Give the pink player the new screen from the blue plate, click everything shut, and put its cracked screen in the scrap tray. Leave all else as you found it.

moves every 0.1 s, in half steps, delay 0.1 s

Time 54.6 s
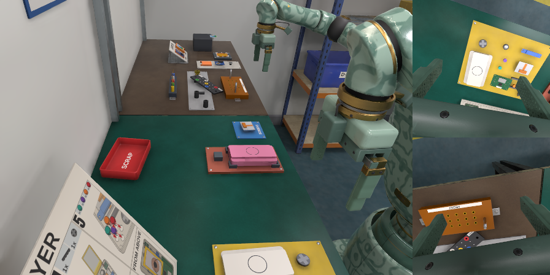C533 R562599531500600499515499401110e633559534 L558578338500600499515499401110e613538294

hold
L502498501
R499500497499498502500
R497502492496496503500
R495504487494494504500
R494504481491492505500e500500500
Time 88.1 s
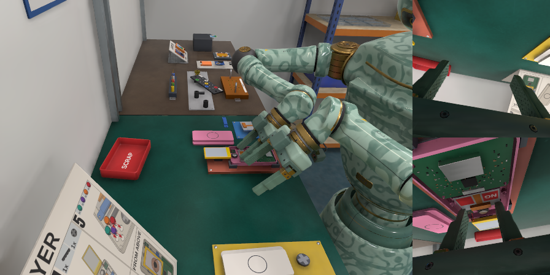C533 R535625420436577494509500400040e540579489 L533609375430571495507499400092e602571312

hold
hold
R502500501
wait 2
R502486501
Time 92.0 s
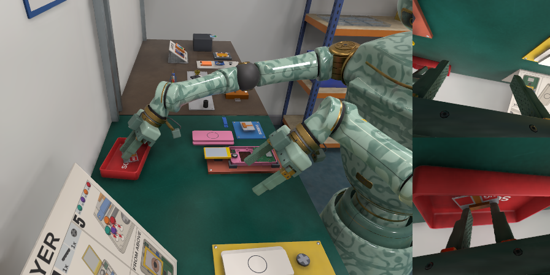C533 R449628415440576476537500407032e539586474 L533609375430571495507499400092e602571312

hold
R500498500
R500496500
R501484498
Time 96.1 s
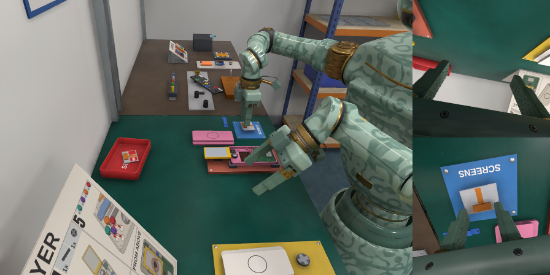C533 R543625464500600500515500401038e565573534 L533609375430571495507499400092e602570312

R500510500
hold
hold
R502498501500500500481
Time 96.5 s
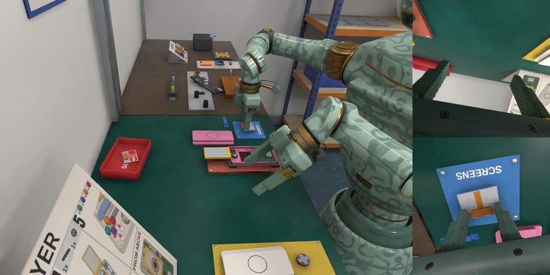C533 R543628464500600500515500401038e565574533 L533609375430571495507499400092e602570312

hold
hold
hold
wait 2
R501480498
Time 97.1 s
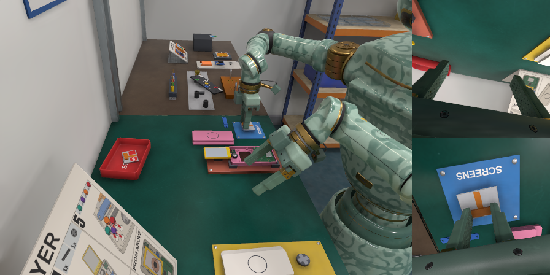C533 R543628464500600500515500401028e565574534 L533609375430571495507499400092e602570312

R499462488
R495460455498502499500
R491470422498504499500
R486484400500504500500
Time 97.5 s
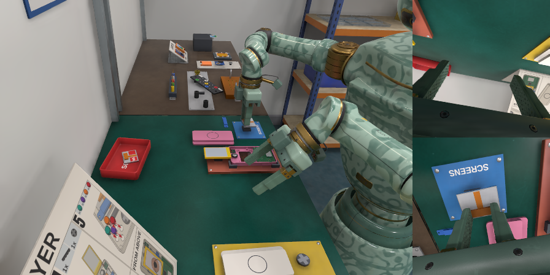C533 R542621455501600499514499401028e558572526 L533609375430571494507499400092e602570312

R486494393500504500500
R486498393500504500500
R486498393499504502500
R486502400497504501500
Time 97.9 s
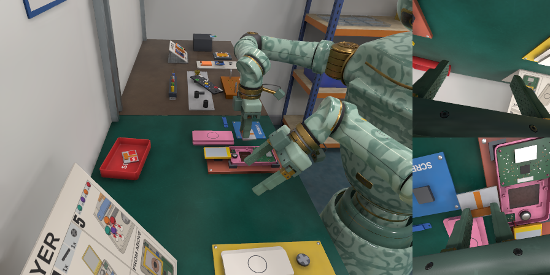C533 R539620435501600501511501401028e547572510 L533609375430571494507499400092e602570312

R488510414497504501500
R493520446
R498526477
R500520496
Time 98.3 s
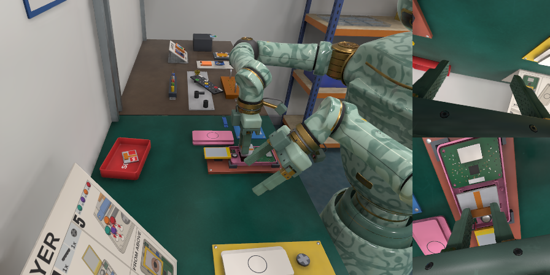C533 R537624420500600500509500400028e540573493 L533609375430571495507499400092e602570312

hold
hold
hold
R500504500
R500508500
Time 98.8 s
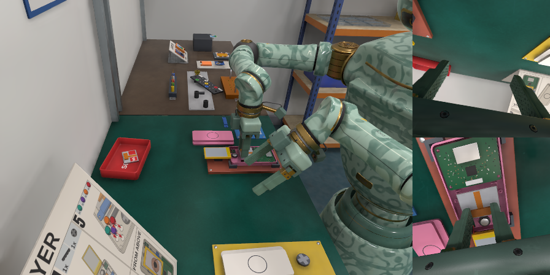C533 R537625420500600499509499400028e540574493 L533609375430571495507499400092e602570312

R500510500
R502508501
R502504501
hold
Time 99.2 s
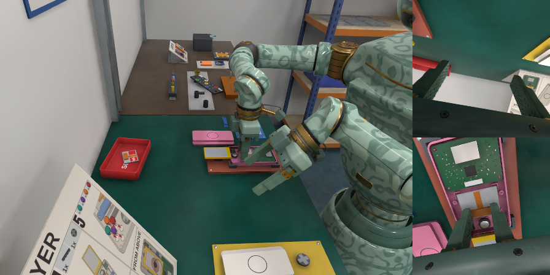C533 R537627420500600499509499400028e540575493 L533609375430571495507499400092e602570312

hold
R500500500500500500510
hold
hold
hold
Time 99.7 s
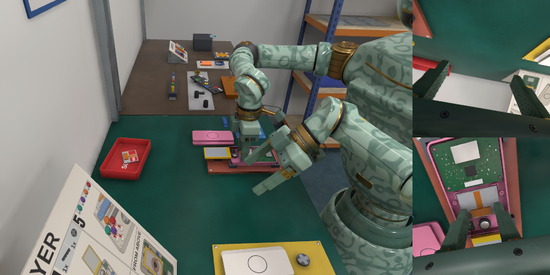C533 R536627420500600500509500400038e540576493 L533609375430571495507499400092e602570312

R502488501 L502500510502500501503
R501470503 L499504529501500503500
R496462527 L500508555500500504500
R488472565 L500512582499500506500
